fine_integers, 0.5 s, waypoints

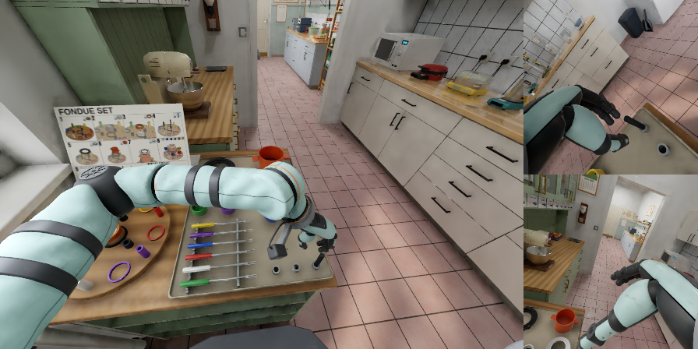R 398 -224 570, 36 41 -84, 91 -33 23, 81, tips 13 -10 103, 18 89 104, 3 90 105. L 306 -150 134, 1 1 -100, 9 100 1, 23, tips 13 -21 104, 20 -57 105, 6 -57 106. Base. Head -6 36. Camera 148 -12 519, 72 -9 -69, -11 -99 1
39753,-22398,56970,-23204,-17393,-8480,8060,1263,-1035,10330,1783,8901,10427,339,8965,10527,30581,-14996,13372,1452,31309,101,2293,1265,-2139,10445,2042,-5683,10549,587,-5701,10553,0,0,0,-1109,6339

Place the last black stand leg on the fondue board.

39746,-22321,56991,-23203,-17410,-8474,8060,1258,-1031,10331,1785,8895,10429,337,8960,10529,30115,-18488,10770,2318,31283,3,2340,1265,-2126,10444,2040,-5688,10547,603,-5739,10549,-8,4,0,-1107,6344
